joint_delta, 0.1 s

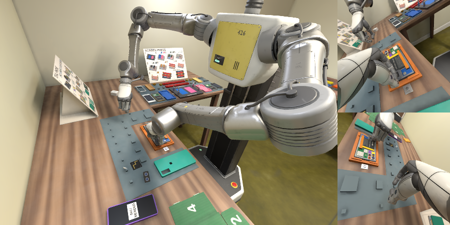R joints 77 69 -123 108 1 0 74, 546 -240 53, 0 0 -100, 50 87 0, 4, tips 17 36 122, 18 66 124, 7 47 79, -11 43 71. L joints 68 45 -96 112 80 -28 -9, 485 24 23, -13 -1 -99, -3 100 -1, 0, tips 19 -45 122, 20 -56 123, 7 -47 77, -11 -44 68. Torso joints 736. Base. Camera 744 495 528, -45 -71 -54, -86 50 7

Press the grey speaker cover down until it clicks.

R501499499498501501500501t500499500i500500500m500500499r500500500 L495494495491495498500500t501489497i501509496m500500497r500500497 B500500500
